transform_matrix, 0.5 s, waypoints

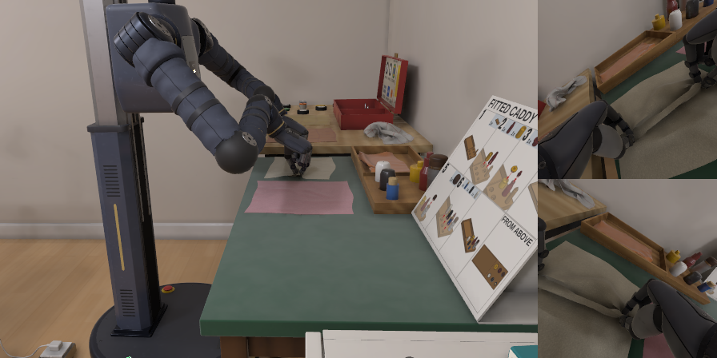R 407 20 764, 1 12 -99, 100 -4 0, 0, tips 15 39 123, 17 53 125, 7 45 63, -10 43 56, -22 42 51. L 392 196 763, 0 -12 -99, -100 4 -1, 0, tips 15 -43 122, 17 -51 124, 7 -45 63, -11 -43 56, -22 -42 51. Base. Camera 453 -1313 1150, -10 95 -29, 100 9 -3
right matrix: 0.040 0.999 0.005 0.407 0.991 -0.040 0.125 0.020 0.125 0.000 -0.992 0.764; gripper: 0.000; thumb: 0.015 0.039 0.123; index: 0.017 0.053 0.125; middle: 0.007 0.045 0.063; ring: -0.010 0.043 0.056; little: -0.022 0.042 0.051
left matrix: -0.039 -0.999 0.004 0.392 -0.991 0.039 -0.125 0.196 0.125 -0.008 -0.992 0.763; gripper: 0.000; thumb: 0.015 -0.043 0.122; index: 0.017 -0.051 0.124; middle: 0.007 -0.045 0.063; ring: -0.011 -0.043 0.056; little: -0.022 -0.042 0.051
base: 0.000 0.000 0.000

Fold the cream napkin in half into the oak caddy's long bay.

right matrix: 0.041 0.999 0.001 0.405 0.992 -0.041 0.120 0.019 0.120 -0.004 -0.993 0.774; thumb: 0.019 0.065 0.111; index: 0.022 0.028 0.112; middle: 0.007 0.045 0.064; little: -0.021 0.042 0.051
left matrix: -0.038 -0.999 0.002 0.394 -0.992 0.038 -0.122 0.197 0.121 -0.007 -0.993 0.774; thumb: 0.018 -0.064 0.112; index: 0.021 -0.030 0.112; ring: -0.011 -0.044 0.056; little: -0.021 -0.041 0.051
base: 0.000 0.000 -0.001
